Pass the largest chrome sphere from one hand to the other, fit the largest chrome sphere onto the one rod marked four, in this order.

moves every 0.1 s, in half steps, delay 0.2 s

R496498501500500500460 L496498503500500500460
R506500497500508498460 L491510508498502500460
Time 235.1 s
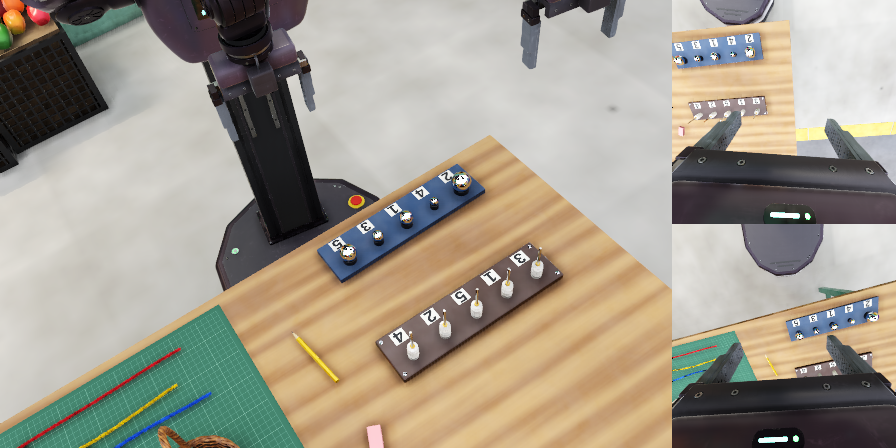C551 R457666434500600500593500537110e382576435 L562652440500600500593500537110e539580512

R520500488502522498460 L484528513496504503460e510504521
R533500482503538495500 L476550523493510505500e523516541
R541502477503552493460 L467572530487516506500e543538561
R541504477505562493469 L461582533481520509460
R537502481506564491500 L459580532479524510467
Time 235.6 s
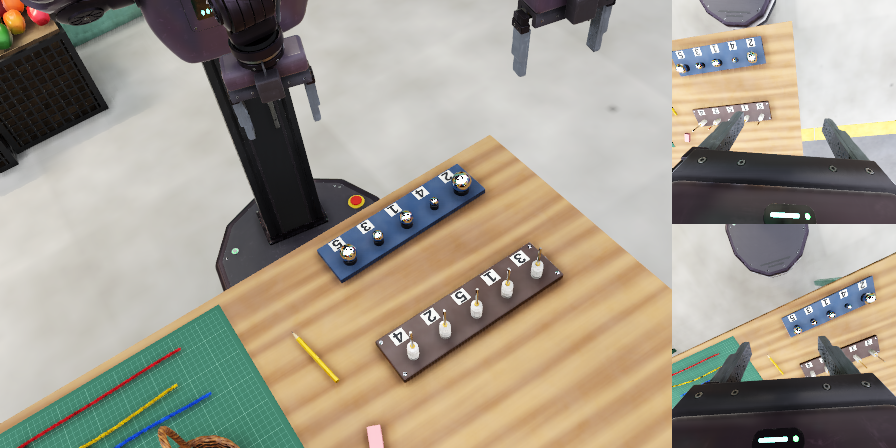C551 R463666431503600501599497516080e385577434 L558661443497600496595504532096e542582518

R534502484508562490500 L460574525477524510500
R527504483509564492500 L461566521475524508500
R526504485509564494500 L467560518475524508500
R526504487511562494500 L471556517477524506500
R525506490511560494500 L473550517476524504500e516618554
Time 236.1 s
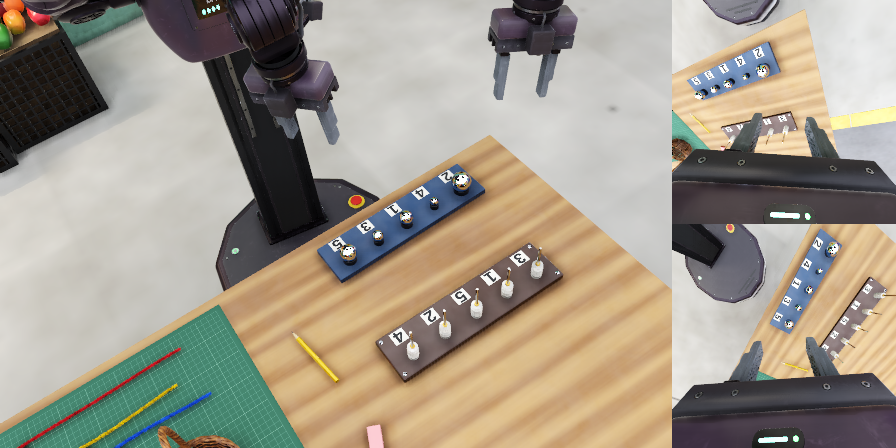C551 R473667425511599505589492455056e390584428 L548682450485596477598517508056e555601539

R523506490511560496500 L474546513474522505500
R521504492513558496500 L473544511474522505500e491664538
R521504492513560496500 L473544511474524505500
R519506491516562497500 L474546513474522503500e462604537
R517508493518562497500 L475542508474520501500e460568540
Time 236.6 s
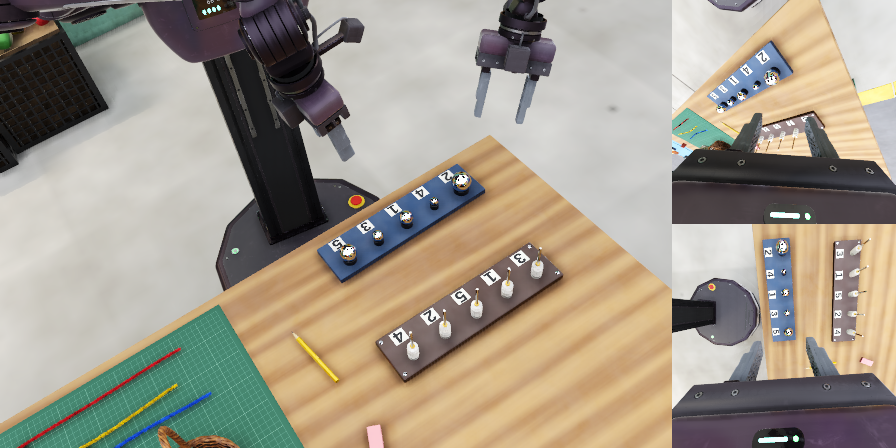C551 R481669422520598508544499410056e392593422 L541698454472586458595520478056e554647556

R517508495518562497500 L477540508473520499500e461548541
R519508495518560497500 L479538506471520499500e460544538
R519510495520560497500 L480540503469518499500
R519510495520560498500 L480540500469518497500
R518510497520556498500 L479540498471516497500
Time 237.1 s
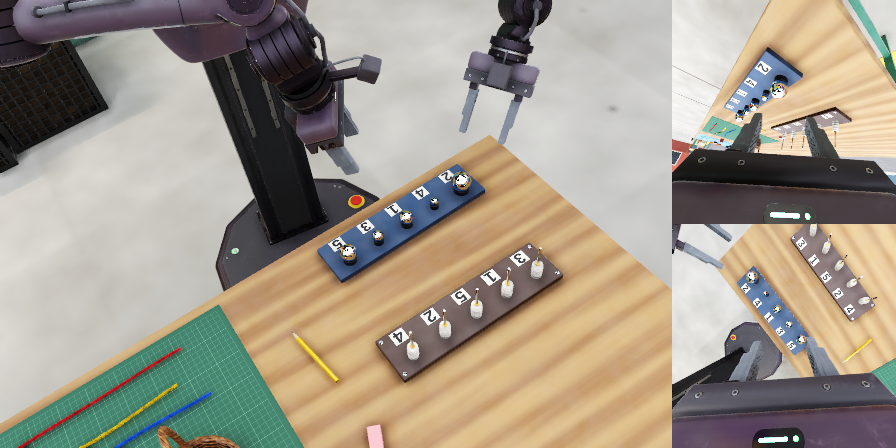C551 R486671420527596511492514401056e393600419 L535708455463574444590512457056e545661565

R514508498518548499500 L481536497475512498500
R510506498514536500500 L485532497483508497500
R506504499510526498500 L487530496
R502502502506516499500 L491522495
L495508497500500500500
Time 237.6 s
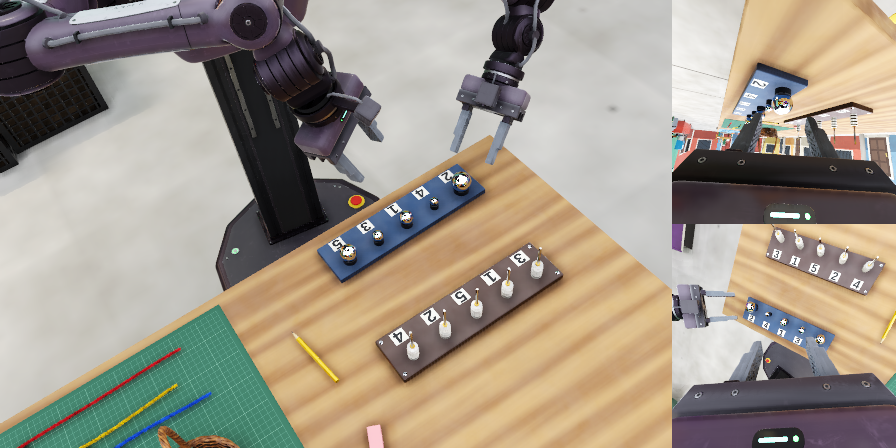C551 R491674419533593513450529418056e393608416 L531719454457562434584500446056e536669570

R498500502500502500500
hold
L496498503
hold
R496498501
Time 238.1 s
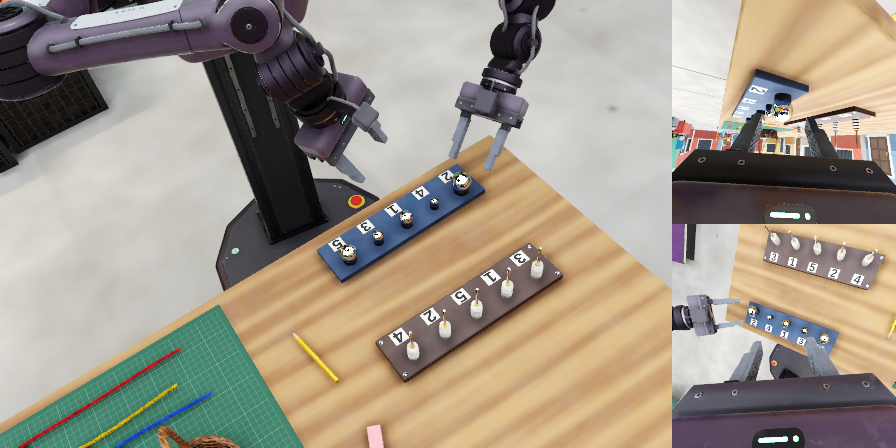C551 R492675419534593513446531422056e393609415 L531721453457562434584500446056e536670569

R494496501 L496496503
L494496503
R494498503
hold
hold
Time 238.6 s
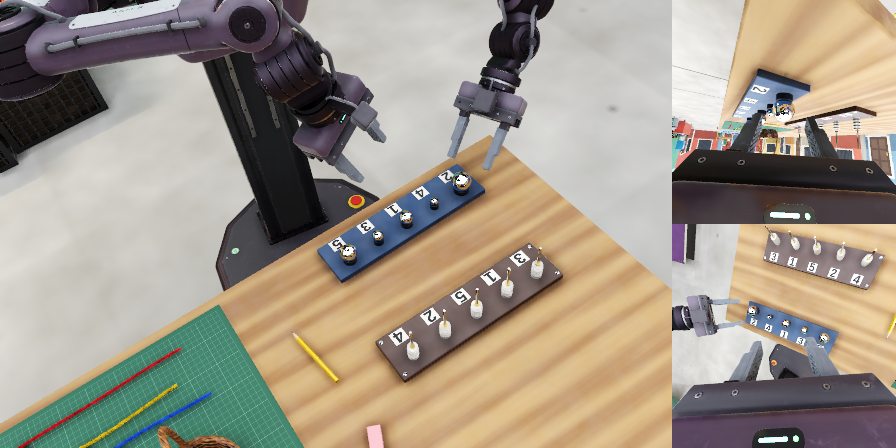C551 R491674419534593513446531422056e393609415 L530721453457562434584500446056e535670570

L493506493
L487514486
L484520480
L482522479500502500500
L482518481
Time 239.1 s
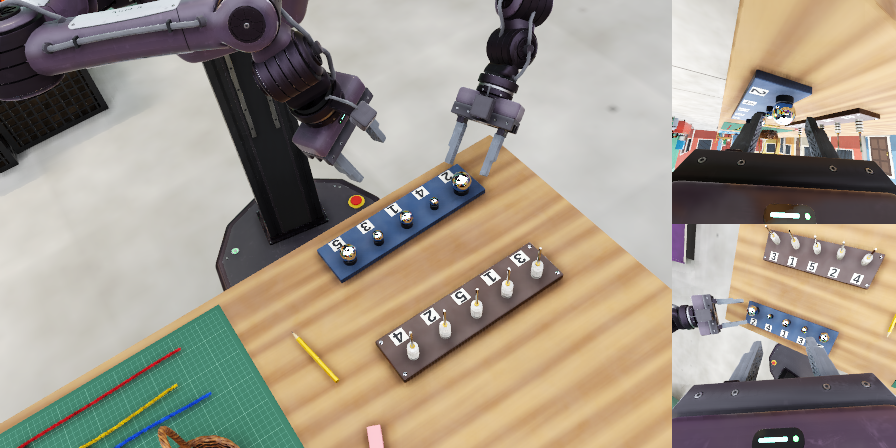C551 R491674419534593513446531422056e393609415 L528724450457562434584500446056e536671567

L485514486
L490510492
L493504495
hold
hold
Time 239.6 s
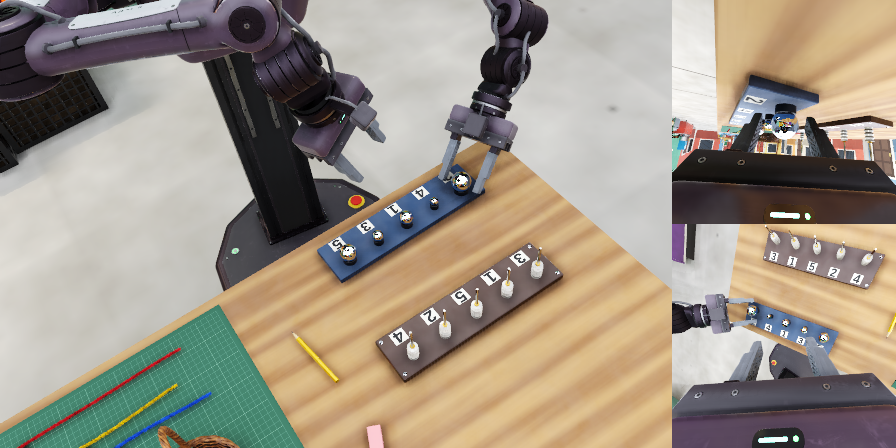C551 R491674419534593513446531422056e393609415 L525728447457562434583500445056e537674564

hold
L498498500500500500460
L498500500500500500460
L498500502500500500460
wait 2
L496498501500500500460
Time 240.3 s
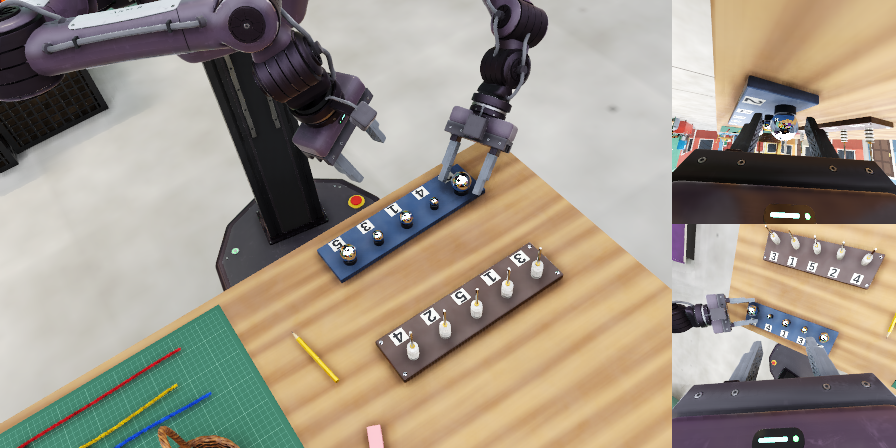C551 R491674419534593513446531422056e393609415 L525728446457561434584500445050e537674564

L496498501500500500490
L496498501500500500490
R498500500 L496492501500500500490
R502502500502504500500 L496480501
R504506499504508499500 L498462500
R506508501506512499500 L496444499500502500500
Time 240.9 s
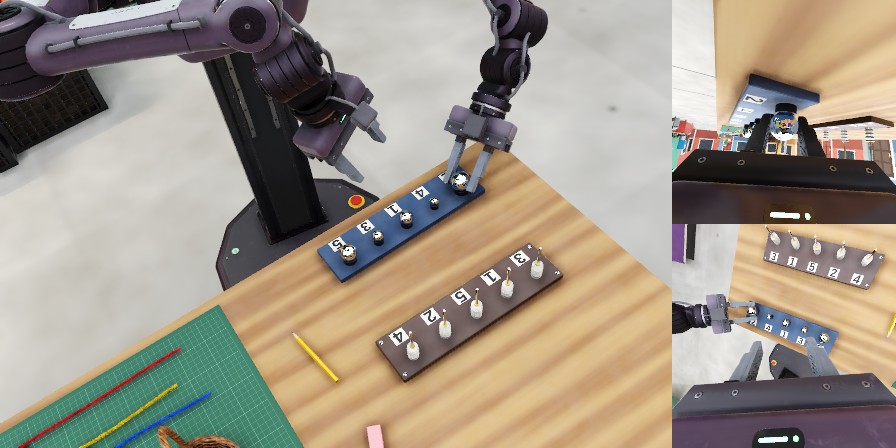C551 R491675419534593513446531422056e393609415 L525728446457562434584500445034e537674564

R508508501508516499500 L489428494500510500500
R510508500508520501500 L481412485502522498500
R510510500510522500500 L476416478502530498500
R508510499510522500500 L471432475502534500500
R506508499510522500500 L469448473500534500500
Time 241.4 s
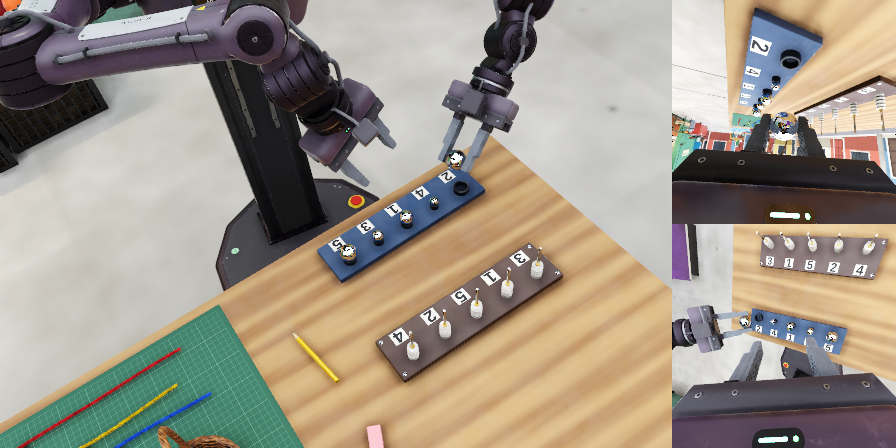C551 R494677419536592515435536433056e395612415 L522709444450563440577500436034e543669560

R504506501508520501500 L468458469500530500500
R505508503508518499500 L465466465500530500500
R505510503510520498500 L456472455498532502500
R505510503510522500500 L448476444496532503500e502508384
R504510501510518500500 L447482442498526500500e502490396
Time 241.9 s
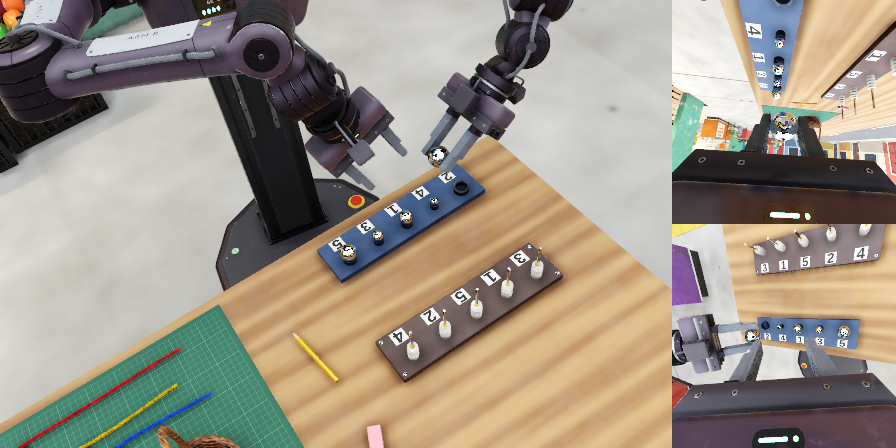C551 R497680418539591516422542453056e395617414 L513697433432562461551501414034e553665533

R505510503508514501500 L454488449498518500500e502482416
R503510504504510501500 L465494462e500482445
R503510506502506500500 L477496474498502500500e500486467
L488496488e501492482
Re504498501
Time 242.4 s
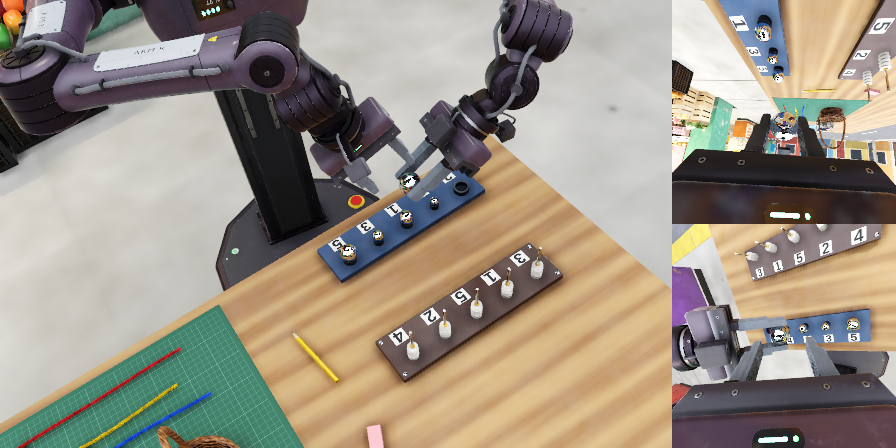C551 R499683418540590517417544466056e396620413 L502696421427561471537501407034e554662516

hold
L498498500
R498500502
R503512504
R509524505
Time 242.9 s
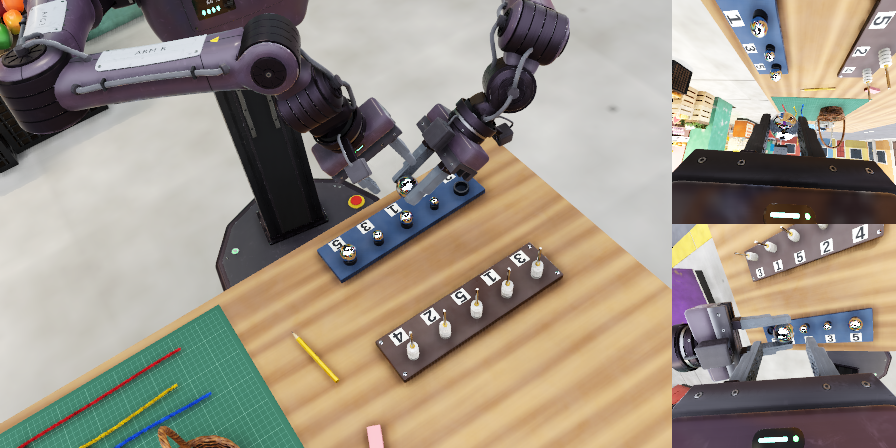C551 R499684419541590517417544466056e396620413 L502696420427561471537500407034e554661514

R514534508
R516540509
R514536508
R511526504
R505518505
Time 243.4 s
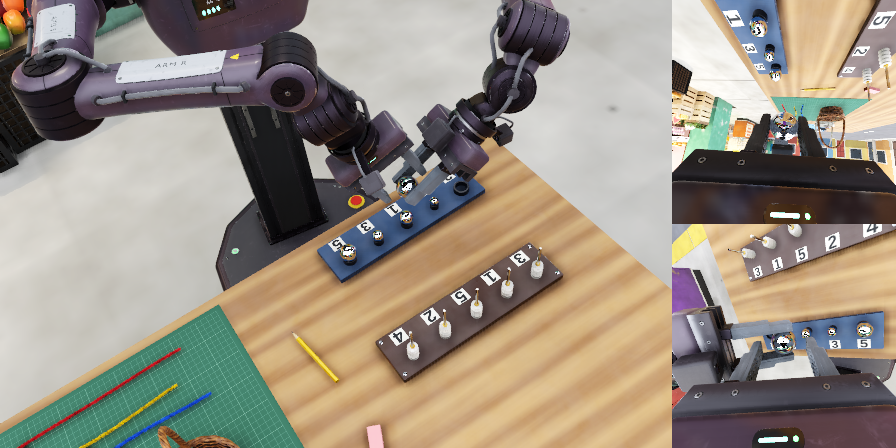C551 R503693420540590517417544466056e400624414 L502696420427561471537500407034e554661514

R501510504
R498504502
R498500502
hold
R496498501500502500460
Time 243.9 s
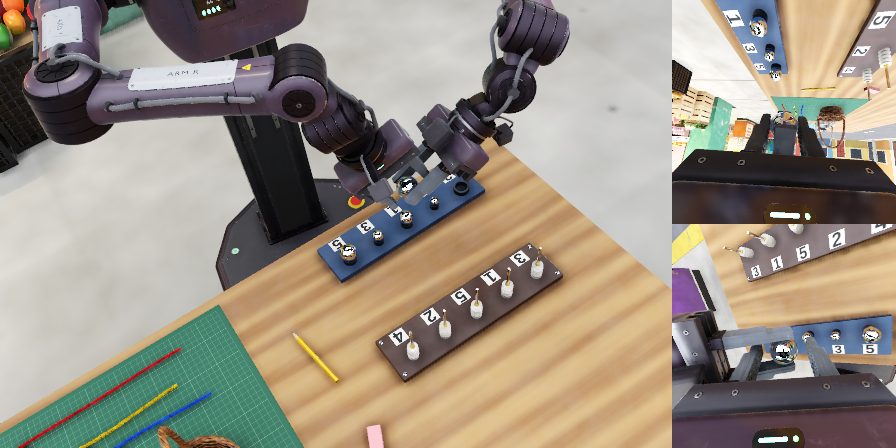C551 R505696421541590517417544466056e402626414 L502696420427561471537500407034e554661514

R496498501500502500460
R496498503500500500460
hold
R498498500
R498498500500500500460
R496498503500500500466
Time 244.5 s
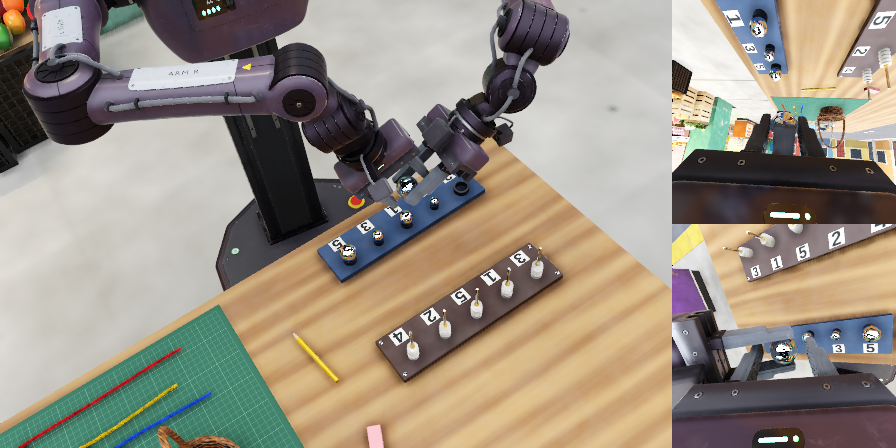C551 R505696421541590517417544467041e402626414 L502696420427561471537500407034e554661514

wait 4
R498498500
hold
hold
L496498503500500500516
hold
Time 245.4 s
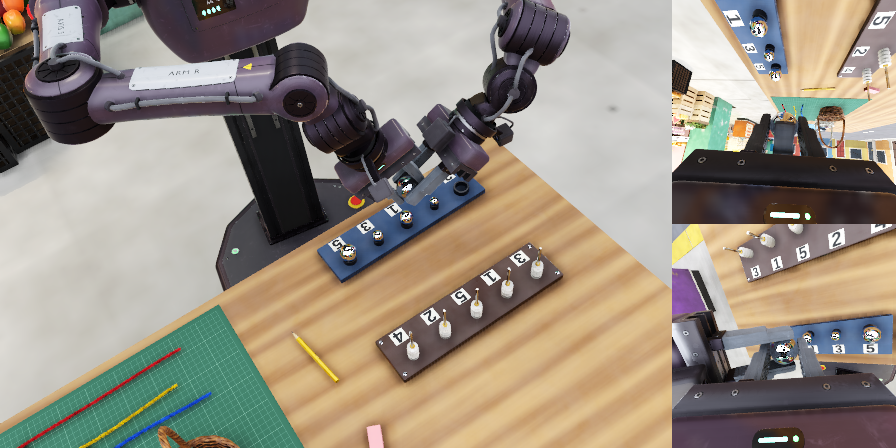C551 R505696421540590517417544467034e402626414 L502696420427561471538500407034e554661514

hold
hold
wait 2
R496498503 L498498502
L509488506e506486501
L524474512e514470508
